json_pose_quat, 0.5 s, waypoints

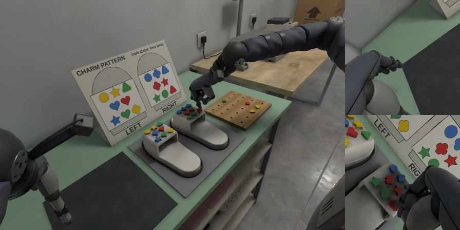R 552 -143 100, 0 0 -100, 93 36 0, 0, tips 21 44 80, 17 47 124, 6 44 74, -10 40 67, -23 38 60. L 482 356 174, 0 0 -100, -100 -2 0, 96, tips 15 12 123, 21 -103 125, 4 -106 126, -13 -107 121, -28 -104 102. Camera 158 303 491, 64 -50 -58, -67 -74 -10
{"right": {"position": [0.552, -0.143, 0.100], "rotation": [0.001, 0.564, 0.825, -0.001], "gripper": 0.000, "thumb": [0.021, 0.044, 0.080], "index": [0.017, 0.047, 0.124], "middle": [0.006, 0.044, 0.074], "ring": [-0.010, 0.040, 0.067], "little": [-0.023, 0.038, 0.060]}, "left": {"position": [0.482, 0.356, 0.174], "rotation": [0.002, 0.713, -0.702, 0.000], "gripper": 0.096, "thumb": [0.015, 0.012, 0.123], "index": [0.021, -0.103, 0.125], "middle": [0.004, -0.106, 0.126], "ring": [-0.013, -0.107, 0.121], "little": [-0.028, -0.104, 0.102]}}

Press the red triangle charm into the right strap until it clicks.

{"right": {"position": [0.552, -0.143, 0.101], "rotation": [0.002, 0.564, 0.826, -0.002], "index": [0.017, 0.048, 0.125], "little": [-0.022, 0.038, 0.060]}, "left": {"position": [0.482, 0.356, 0.175], "index": [0.021, -0.105, 0.125], "middle": [0.004, -0.107, 0.126]}}
